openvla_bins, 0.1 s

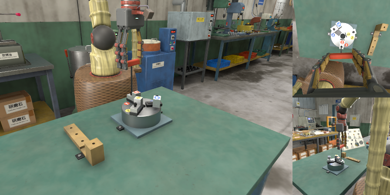R -56 -132 696, -2 91 42, -63 31 -71, 79. Camera 388, 2 -91 -41

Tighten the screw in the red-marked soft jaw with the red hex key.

128 128 128 129 88 110 133
